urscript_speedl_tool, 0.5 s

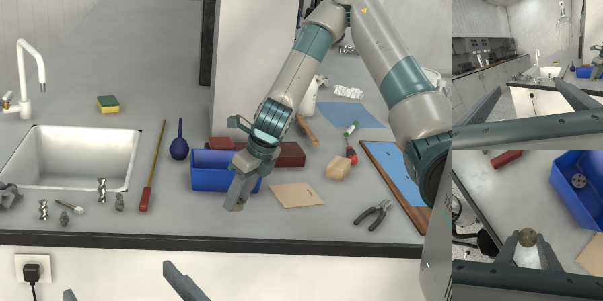R 74 688 1155, -24 95 20, 64 0 77, 42. L -103 487 580, -52 7 85, 85 0 52, 128. Camera 752, 3 43 90, 100 -7 0

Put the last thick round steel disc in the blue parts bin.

speedl(in_tool([0.055, 0.035, -0.079, -0.01, 0.01, 0.04]), a=5) # right
rq_move(190) # right
speedl(in_tool([0.000, 0.000, 0.001, 0.00, 0.00, 0.00]), a=5) # left
rq_move(0) # left
